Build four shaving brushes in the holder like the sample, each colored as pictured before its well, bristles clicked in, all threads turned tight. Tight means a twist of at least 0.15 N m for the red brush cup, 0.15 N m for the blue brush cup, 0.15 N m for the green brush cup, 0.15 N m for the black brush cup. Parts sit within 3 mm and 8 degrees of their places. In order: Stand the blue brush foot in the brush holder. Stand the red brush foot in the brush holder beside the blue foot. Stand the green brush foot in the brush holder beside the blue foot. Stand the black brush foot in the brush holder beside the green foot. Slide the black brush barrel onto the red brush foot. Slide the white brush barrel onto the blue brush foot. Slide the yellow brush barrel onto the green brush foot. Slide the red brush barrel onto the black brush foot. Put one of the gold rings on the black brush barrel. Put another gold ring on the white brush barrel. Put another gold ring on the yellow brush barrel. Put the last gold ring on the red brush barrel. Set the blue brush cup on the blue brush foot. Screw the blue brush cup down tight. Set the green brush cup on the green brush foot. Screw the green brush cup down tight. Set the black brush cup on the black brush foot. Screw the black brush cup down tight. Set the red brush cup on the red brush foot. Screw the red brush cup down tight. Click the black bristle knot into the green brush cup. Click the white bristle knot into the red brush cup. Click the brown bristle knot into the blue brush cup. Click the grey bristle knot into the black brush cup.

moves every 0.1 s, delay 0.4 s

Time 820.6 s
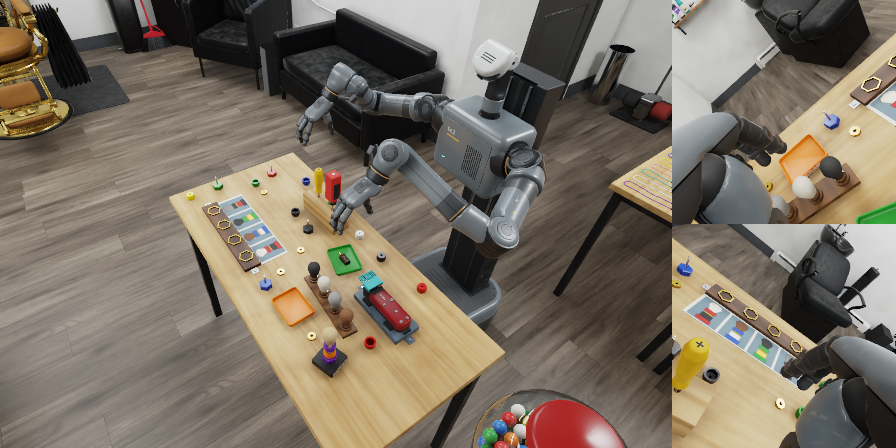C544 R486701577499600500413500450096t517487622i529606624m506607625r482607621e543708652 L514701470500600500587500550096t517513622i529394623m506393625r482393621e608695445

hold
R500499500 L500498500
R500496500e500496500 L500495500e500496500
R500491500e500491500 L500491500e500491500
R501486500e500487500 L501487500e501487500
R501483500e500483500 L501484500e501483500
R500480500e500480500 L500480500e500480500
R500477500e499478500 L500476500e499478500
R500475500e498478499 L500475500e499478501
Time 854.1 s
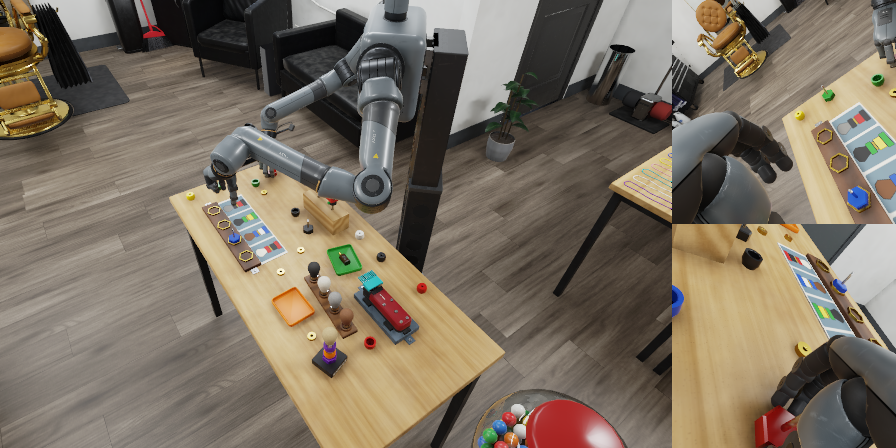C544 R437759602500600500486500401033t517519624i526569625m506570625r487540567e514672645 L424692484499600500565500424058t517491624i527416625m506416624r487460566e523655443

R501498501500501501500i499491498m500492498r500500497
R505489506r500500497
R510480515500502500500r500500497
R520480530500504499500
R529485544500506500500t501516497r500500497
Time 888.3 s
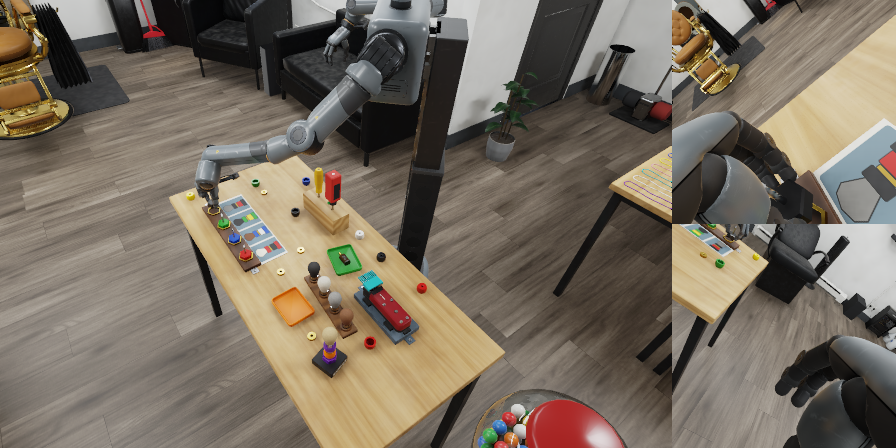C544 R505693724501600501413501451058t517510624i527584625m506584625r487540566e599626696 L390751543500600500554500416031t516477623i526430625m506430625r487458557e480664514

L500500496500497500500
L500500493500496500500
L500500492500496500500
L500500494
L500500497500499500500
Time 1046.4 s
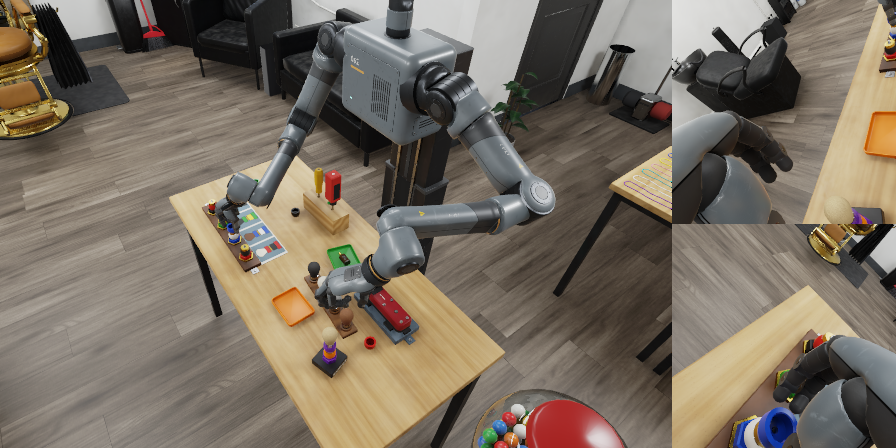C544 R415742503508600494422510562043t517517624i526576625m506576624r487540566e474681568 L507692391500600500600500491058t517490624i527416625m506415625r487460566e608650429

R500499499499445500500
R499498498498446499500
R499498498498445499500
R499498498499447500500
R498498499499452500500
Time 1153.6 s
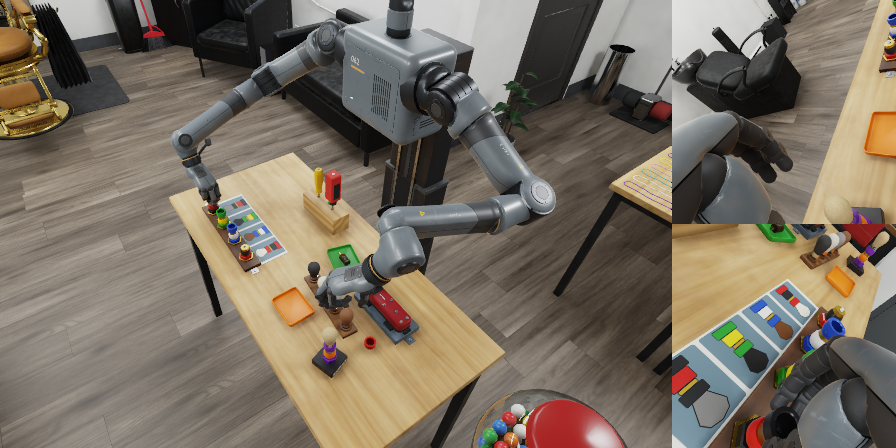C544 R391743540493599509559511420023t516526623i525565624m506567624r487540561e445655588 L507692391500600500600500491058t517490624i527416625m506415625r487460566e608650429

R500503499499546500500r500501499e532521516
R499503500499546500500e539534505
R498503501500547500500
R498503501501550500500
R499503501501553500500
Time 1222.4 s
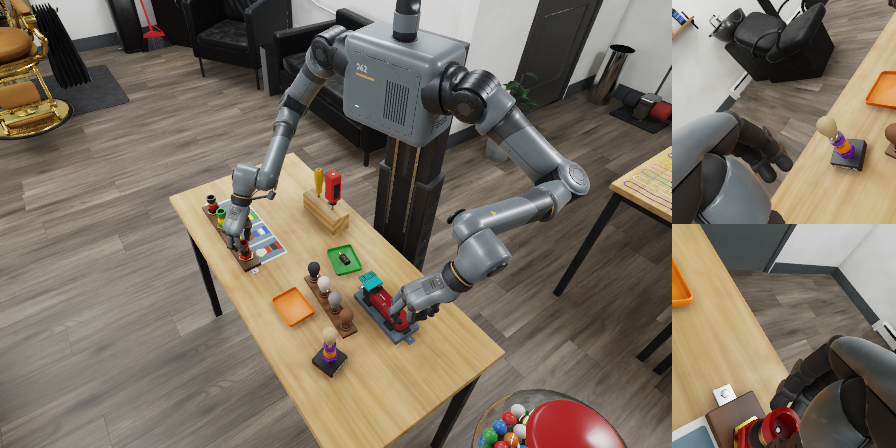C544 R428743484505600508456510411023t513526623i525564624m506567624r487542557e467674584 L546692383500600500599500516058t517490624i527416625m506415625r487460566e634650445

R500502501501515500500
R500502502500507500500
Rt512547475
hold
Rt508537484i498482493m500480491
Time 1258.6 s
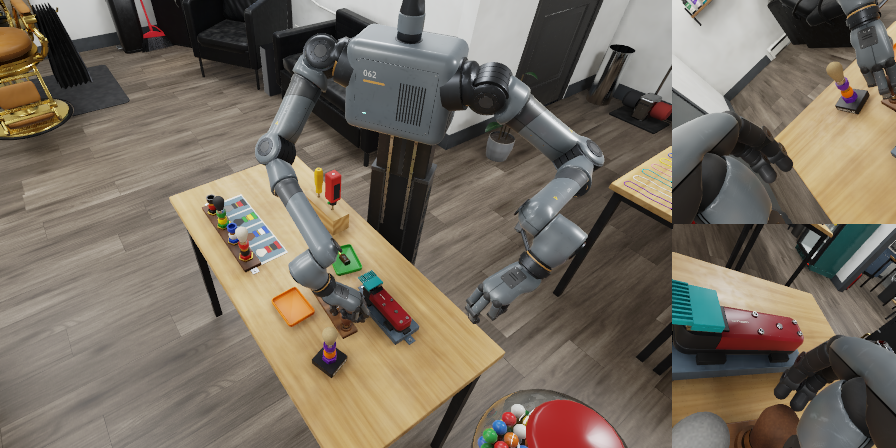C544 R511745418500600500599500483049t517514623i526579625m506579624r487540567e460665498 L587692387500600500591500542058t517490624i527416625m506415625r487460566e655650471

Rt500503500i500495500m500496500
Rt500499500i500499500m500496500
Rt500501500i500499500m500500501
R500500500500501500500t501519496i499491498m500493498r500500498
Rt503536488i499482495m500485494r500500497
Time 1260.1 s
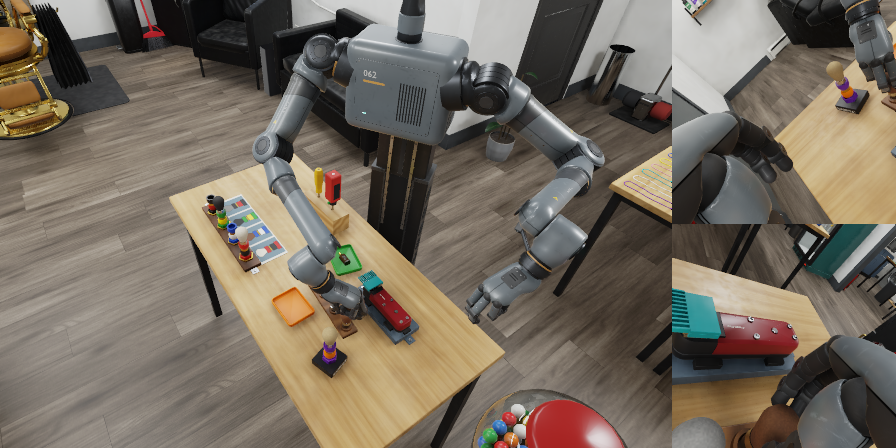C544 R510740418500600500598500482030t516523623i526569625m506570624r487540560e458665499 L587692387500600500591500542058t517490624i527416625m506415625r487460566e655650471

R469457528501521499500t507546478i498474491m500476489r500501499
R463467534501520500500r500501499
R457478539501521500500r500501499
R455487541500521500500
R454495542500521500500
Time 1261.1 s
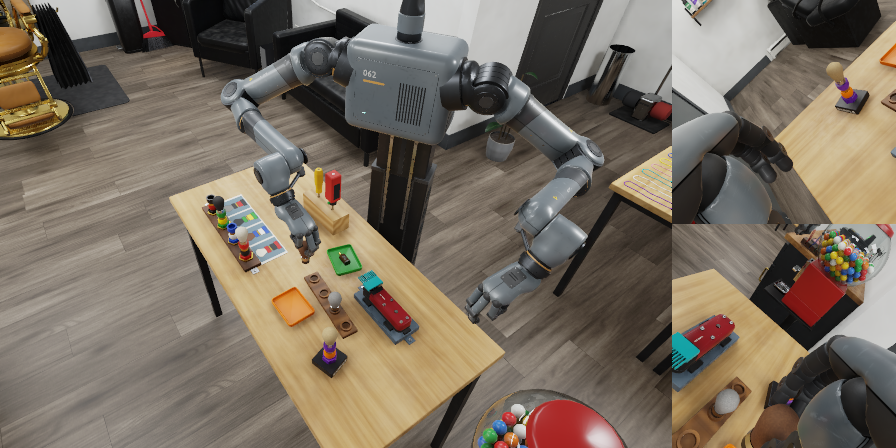C544 R479703447501600499561499421029t516524623i526569625m506570624r486543556e430650544 L587692387500600500591500542058t517490624i527416625m506415625r487460566e655650471

R456501539501519501500
R459501536501518501500
R459502536500519500500e523486536
R455504539500520500500e529497539
R452508542501521501500e531504536
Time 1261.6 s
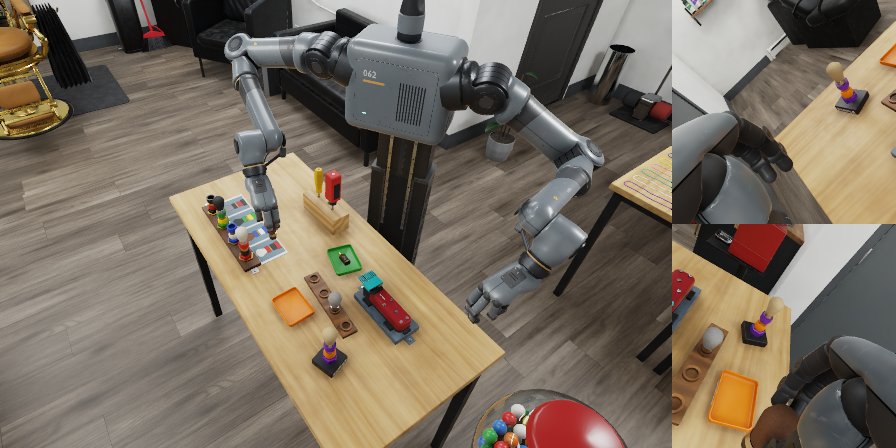C544 R456703467501600499530499405029t516524623i526569625m506570624r486543556e431627574 L587692387500600500591500542058t517490624i527416625m506415625r487460566e655650471

R452513542501521501500
R454524540501522501500
R460534534501521501500
R472539524501518501500
R485538513500515500500
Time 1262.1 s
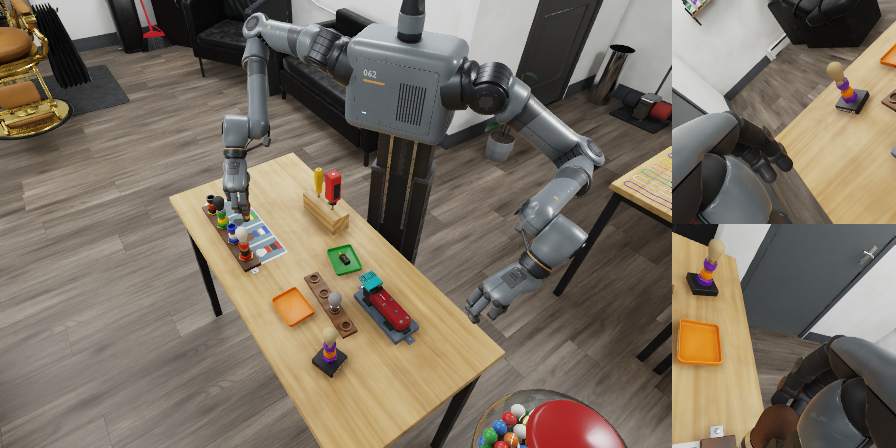C544 R431705490501600499491499400029t516524623i526569625m506570624r486543556e443619592 L587692387500600500591500542058t517490624i527416625m506415625r487460566e655650471

R495527505500510500500
R500511501
hold
hold
hold
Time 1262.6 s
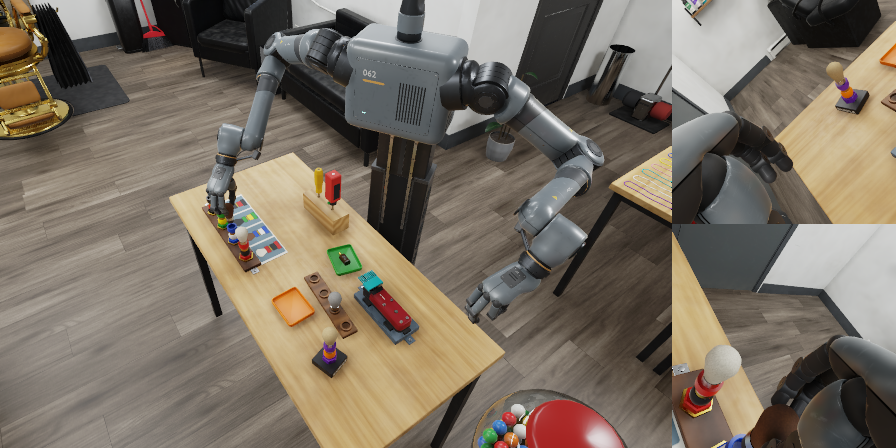C544 R415723503501600499459500409029t516524623i526569625m506570624r486543556e456635600 L587692387500600500591500542058t517490624i527416625m506415625r487460566e655650471

R500501500
R500503499501500501500t508546478i498474490
R499504499
R499503499
R500504500
R500505500
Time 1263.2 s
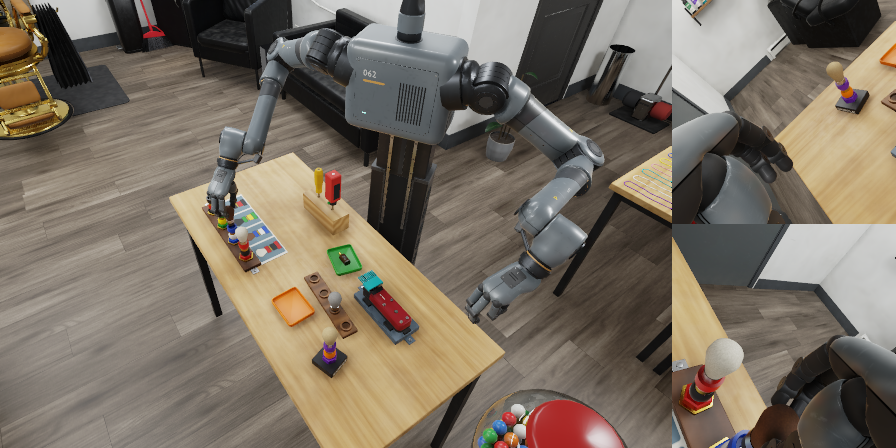C544 R416724503500600500458500409029t516524623i526569625m506570624r486543556e459639600 L587692387500600500591500542058t517490624i527416625m506415625r487460566e655650471

R500505500
R500504500
R500504500
R500504500
R499505500
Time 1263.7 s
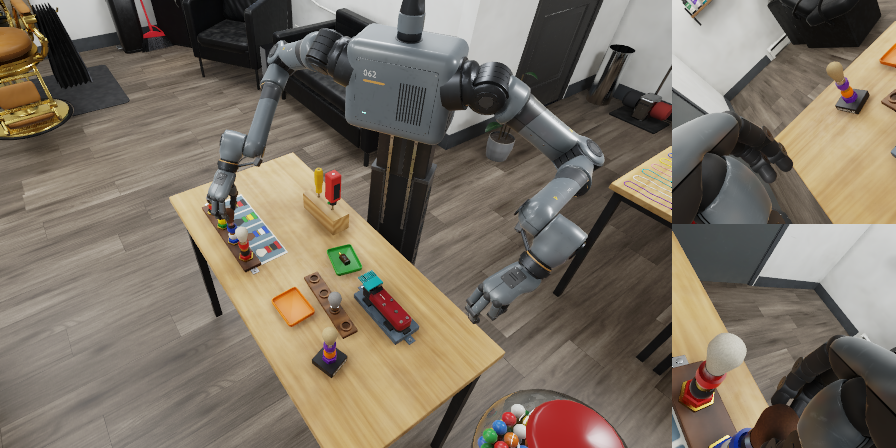C544 R415726503500600500458500409029t517524623i526569625m506570624r486543556e459642599 L587692387500600500591500542058t517490624i527416625m506415625r487460566e655650471

R499505500
R500504500
R501504500
R500505501
hold
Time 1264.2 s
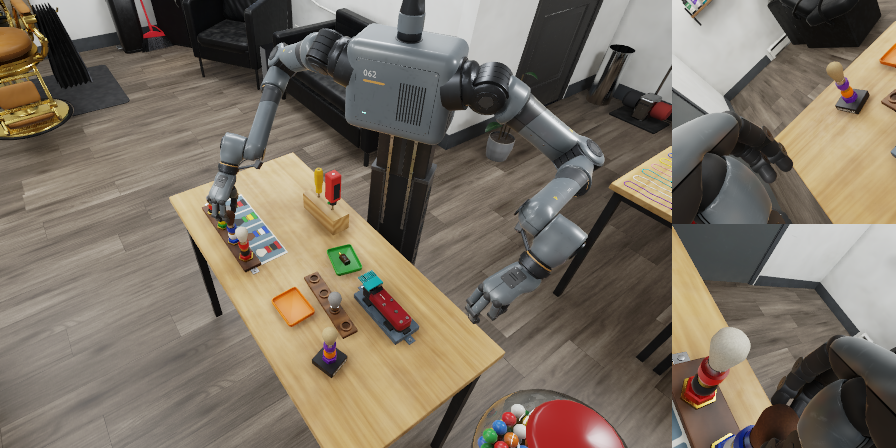C544 R415729503500600501458500409029t517524623i526569625m506569624r486543556e459643599 L587692387500600500591500542058t517490624i527416625m506415625r487460566e655650471

hold
hold
R500506501
R500509501
R500512501
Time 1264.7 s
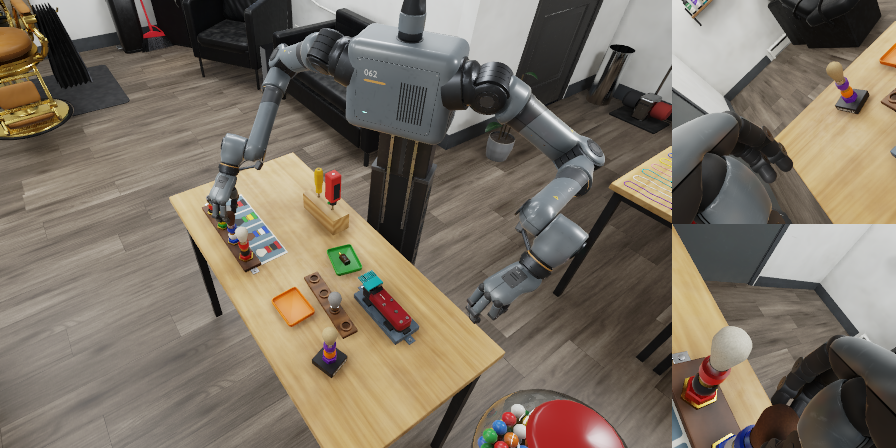C544 R415730503499600500458500409029t517524623i526569625m506569624r486543556e459644598 L587692387500600500591500542058t517490624i527416625m506415625r487460566e655650471

R500514502t506546478i498475491m500477490
R500515502
R499516502
R499516502
R500517502
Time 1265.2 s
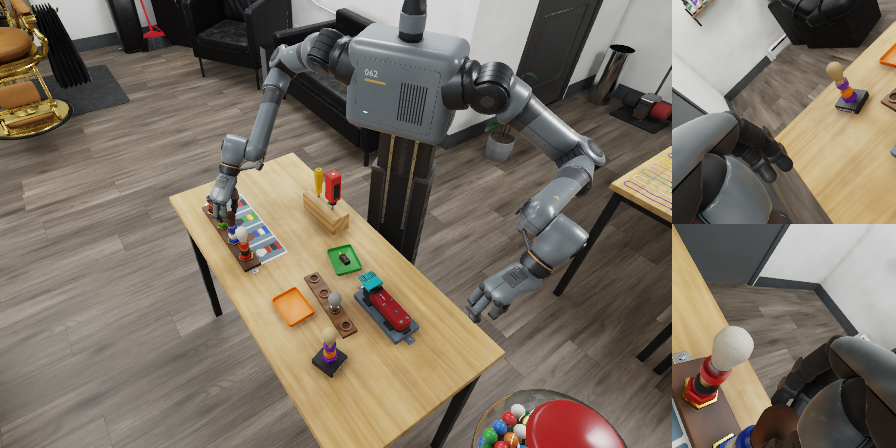C544 R416730502499600500458500409029t517523623i525569625m506569624r486543556e459644598 L587692387500600500591500542058t517490624i527416625m506415625r487460566e655650471

hold
hold
R499517503
hold
hold
R499516502
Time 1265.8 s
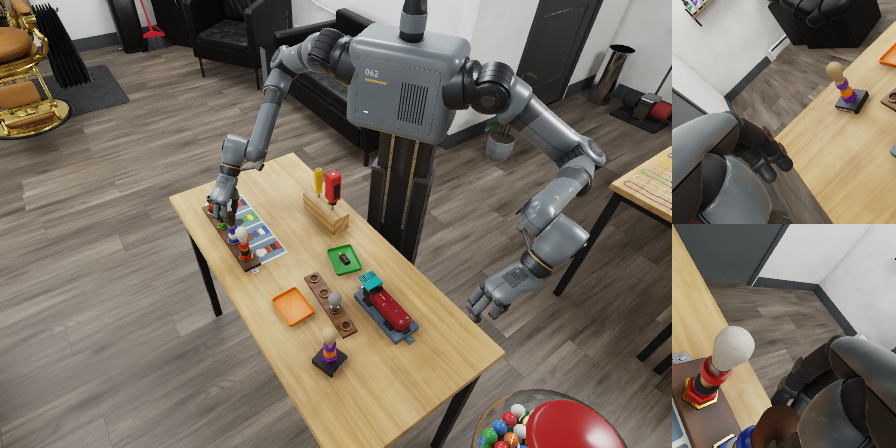C544 R416730502498600500458499409029t516523623i525568624m506569624r486543556e460645598 L588692387500600500591500542058t517490624i527416625m506415625r487460566e655650471

R499512502
R498507502
R498504501
R498503501
R499502501
R499501502 L499500500
hold
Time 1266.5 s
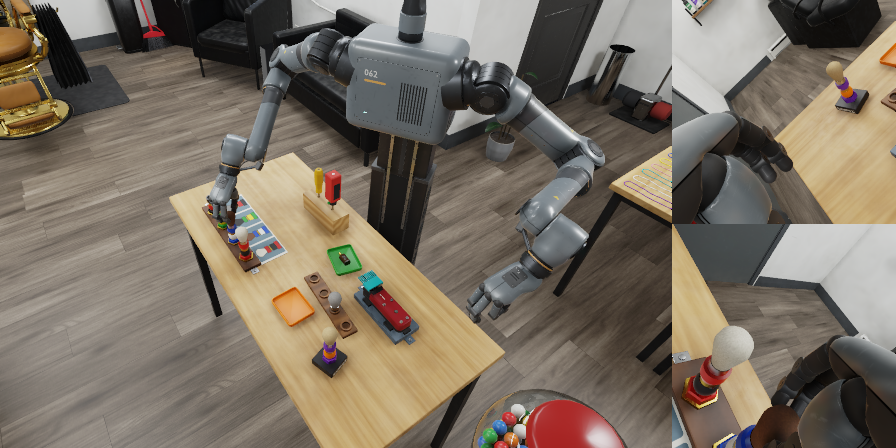C544 R416730502499600500458500409029t515523623i525568624m506569624r486543556e459644598 L587692387500600500591500542058t517490624i527416625m506415625r487460566e655650471

hold
L499500500
hold
Rt505535487i499482494m500483493
Rt501511498i500495499m500495499
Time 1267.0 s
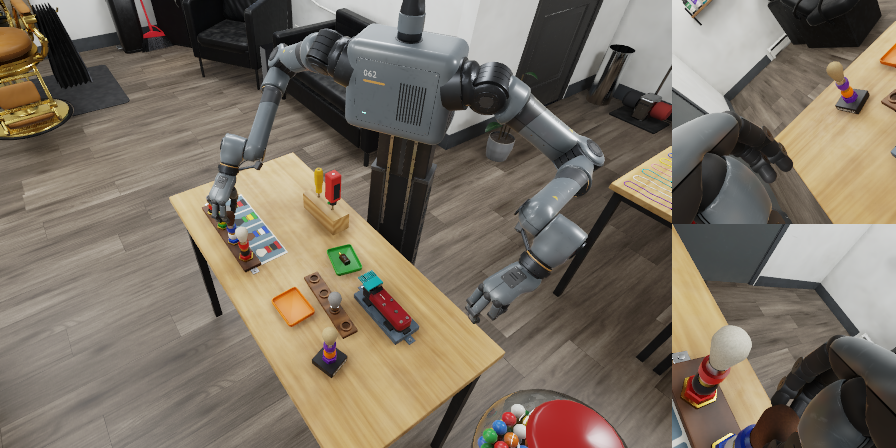C544 R415730503500600500458500409029t515523623i525568624m506569624r486543556e459644598 L587692387500600500591500542058t517490624i527416625m506415625r487460566e655650471

Rt500499500i500501500m500501500
R500501500t500499500i500501500m500501500
R500501499500499499500t500499500i500502500m500502500 L501500500
Rt500499500i500502500m500502500
R500498500500499500500t500494500i501506500m500506500r500499502
R500486500t501489500i501512500m500512500r500499505
R504474496500497500500t501489500i501512500m500512500r500500506
R519473484500488500500t501494500i501507500m500507500r500499505
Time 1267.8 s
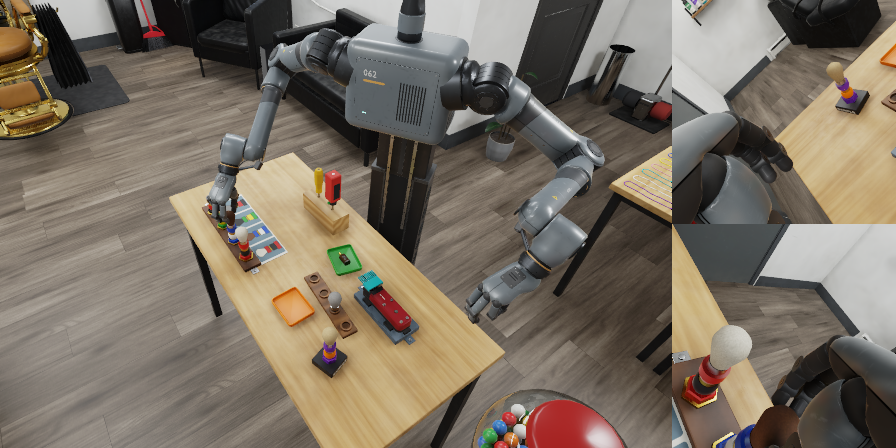C544 R415730503500600500458500409034t515520623i526571625m506571624r486543556e459643598 L587692387500600500591500542058t517490624i527416625m506415625r487460566e655650471

R535479473500480500500m500502500r500499505
R542488466500476500500r500499504
R545495463500475500500
R546499462500474499500r500500502
R546500463499474499500
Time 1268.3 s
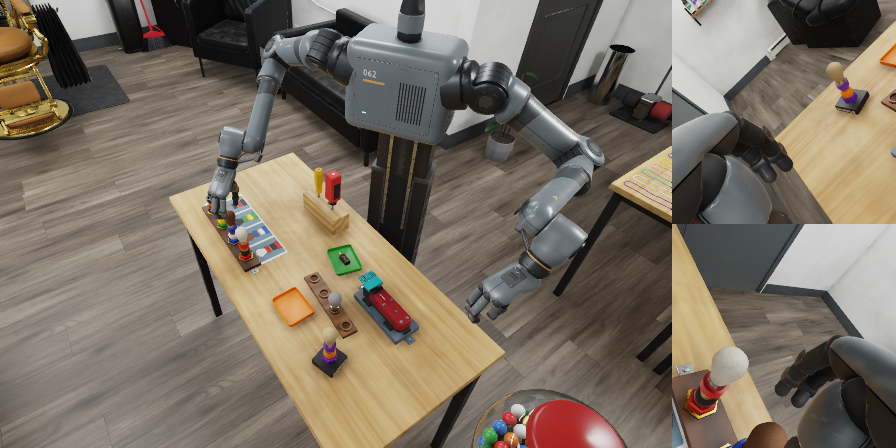C544 R419721500500600500466500406058t516509624i527583625m506584625r487542562e455636599 L587692387500600500591500542058t517490624i527416625m506415625r487460566e655650471

R545500463499475499500
R546500463500475499500
R546499462500475500500e484524459
R546499462499474500500e489530457
R547500461499474499500e493532452
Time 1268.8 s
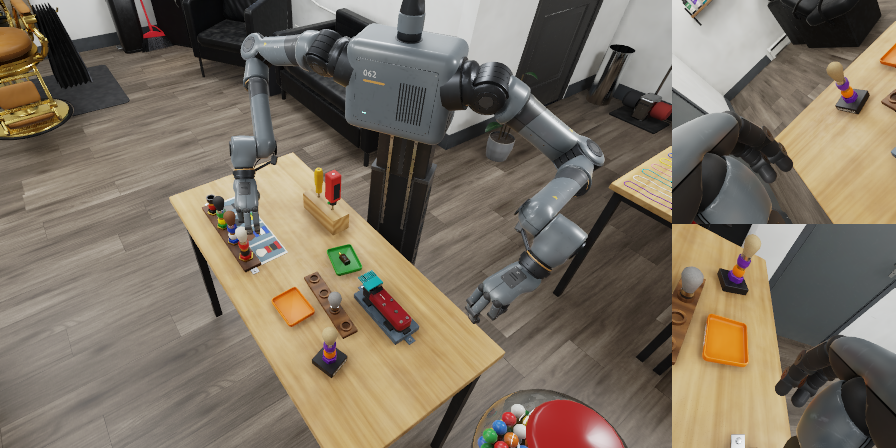C544 R440718482500600501508501400058t516509624i527584625m506584625r487541566e439632585 L587692387500600500591500542058t517490624i527416625m506415625r487460566e655650471

R546500462500475499500
R546500462500475499500
R546502462499474499500
R546506462499475499500
R544512464499475500500
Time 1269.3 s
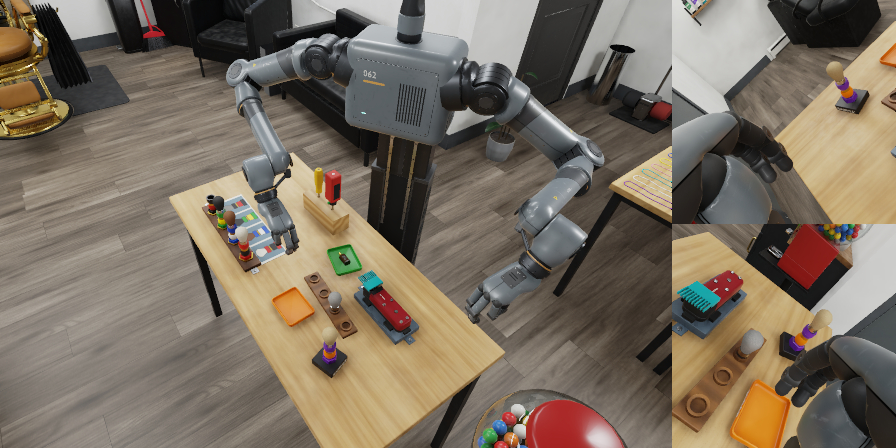C544 R468718460499600500557501418058t516509624i527583625m506584625r487541567e431645562 L587692387500600500591500542058t517490624i527416625m506415625r487460566e655650471

R540522468500475500500
R533530473500477500500
R520532483499482500500
R509528492499486500500
R502516498499493500500
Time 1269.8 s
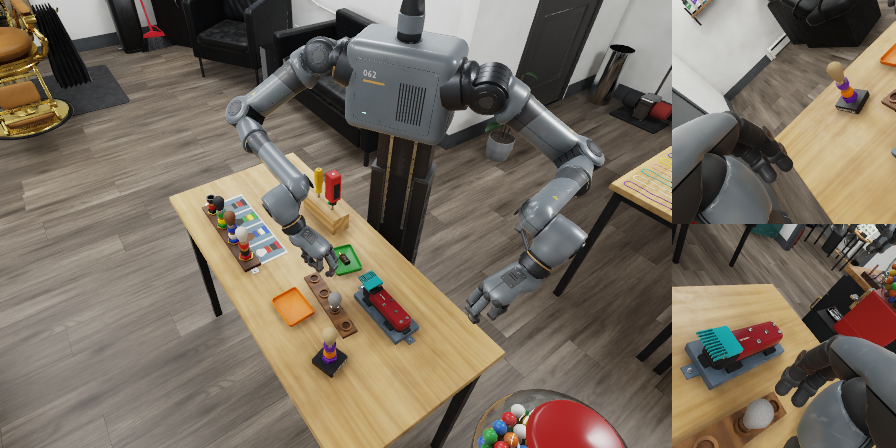C544 R492721440500600500588500453058t516509624i527584625m506584625r487541567e435658530 L587692387500600500591500542058t517490624i527416625m506415625r487460566e655650471

R499504501499498499500
R499500501
hold
R500501500t500504500i500497500m500497500
R500505500t501506500
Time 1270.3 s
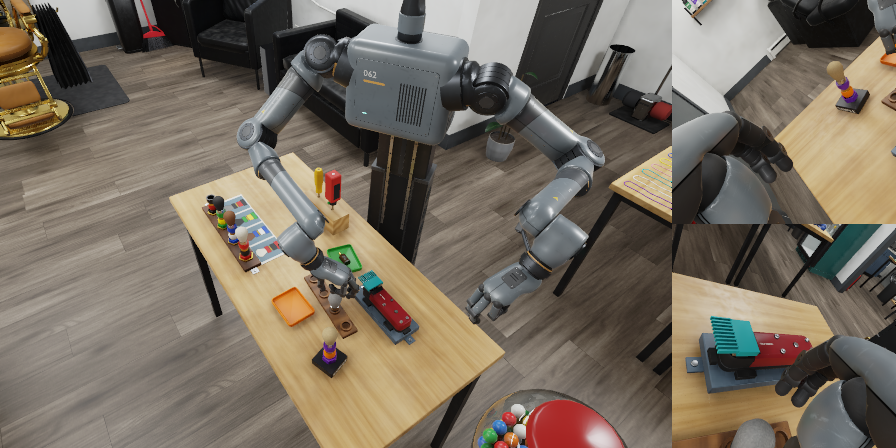C544 R503735432500600500598500483058t516509624i527584625m506584625r487541567e446663511 L587692387500600500591500542058t517490624i527416625m506415625r487460566e655650471

R499510501500500501500t502523497i499489499m500490498r500500498
R499515502t500501500i500499500m500499500r500499500
R499518502t501515497i499491499m500491498r500500498
R500517501t499491501i500503500m500502501r500500501
R500512500
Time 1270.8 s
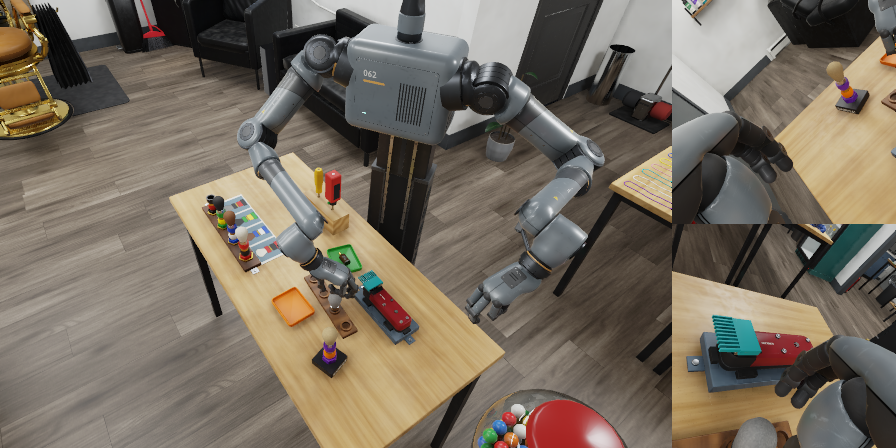C544 R502736432500600500598500483055t516511624i527582625m506583625r487541567e446663512 L587692387500600500591500542058t517490624i527416625m506415625r487460566e655650471

R500505500
hold
hold
R500500500
hold
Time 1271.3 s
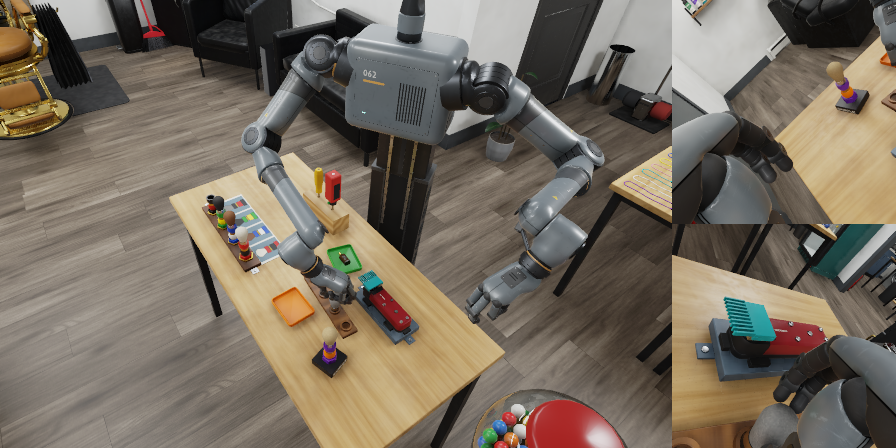C544 R502744432500600500599500483038t517521623i526576624m506576624r487540566e449666511 L587692387500600500591500542058t517490624i527416625m506415625r487460566e655650471

R500500500
hold
hold
R500500501500499500500t500504500i500497500m500497500
R500499501500498500500t500506500i500495500m500495500
Rt500506500m500495500
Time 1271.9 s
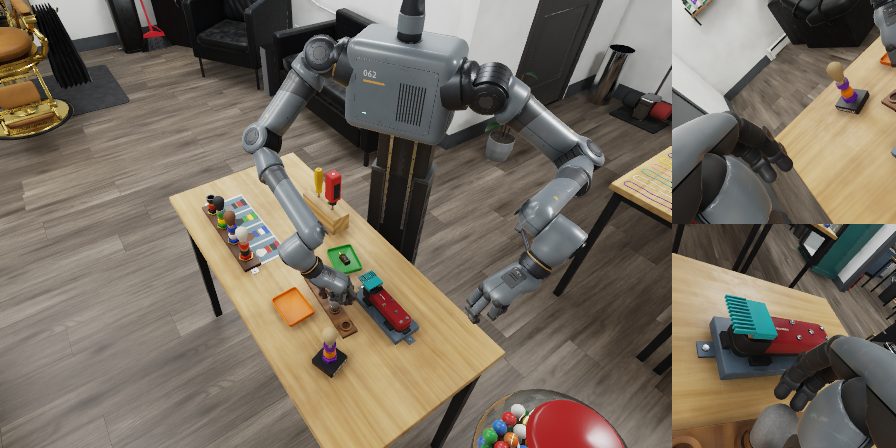C544 R502745432500600500599500483048t517515624i526579624m506579625r487540567e449666511 L587692387500600500591500542058t517490624i527416625m506415625r487460566e655650471

R500500500500501499500t500505500i500496500m500495500
Rt500504500i500496500m500495500
R500500500500501500500t500504500i500496500m500495500
Rt500499500i500496500m500501500
Rt501508499m500496499
Rt503527492i499489497m500487495r500500498
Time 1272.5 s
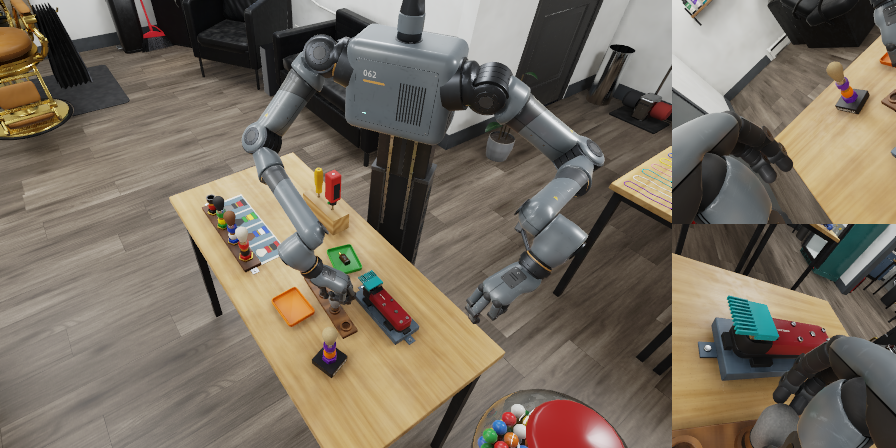C544 R502744433500600500599500484037t517521624i526574624m506574625r487540567e449666511 L587692387500600500591500542058t517490624i527416625m506415625r487460566e655650471

Rt505542483i499481494m500479492r500500497
Rt503535487i499484495m500483493
Ri499483495m500482493r500500497
Rr500500497
R500498500500501500500t504534487m500481493
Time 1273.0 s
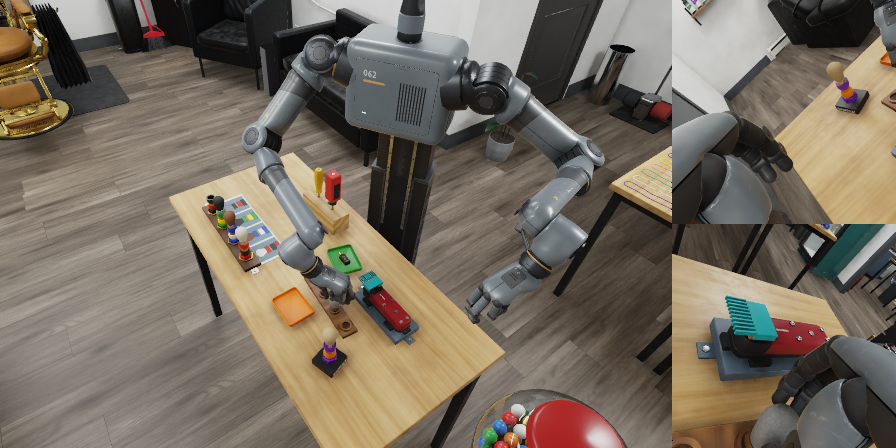C544 R502744432500600500599500483032t517523624i526571624m506571625r487540566e449666511 L587692387500600500591500542058t517490624i527416625m506415625r487460566e655650471

R500485500500502500500t505535486i499482495r500500497
R499469501500504500500
R495455502500513500500t505537485i498481494m500480492r500500497
R490447505500522500500t505539484i498480494m500478492r500501497
R480446509500527500500t506543480i498477493m500476490
